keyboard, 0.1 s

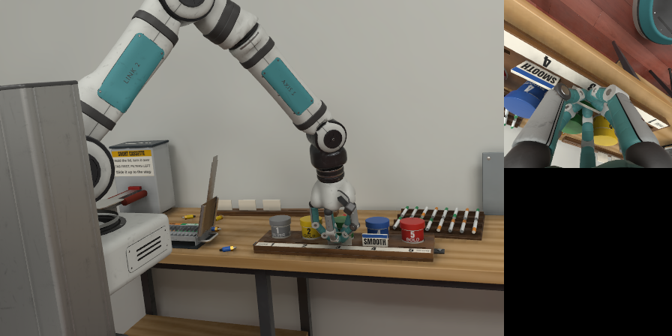R 163 384 1111, 7 98 21, -74 -9 67, 9, tips 0 -13 145, 9 -4 143, 8 8 144, -8 10 145, -14 -3 145. Base. Camera 427, -2 18 98, 100 9 0

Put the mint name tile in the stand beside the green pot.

> i1 q1 x9 thumb 0 -5 2 index 5 -2 3 middle 4 5 2 ring -4 5 3 little -6 -2 3
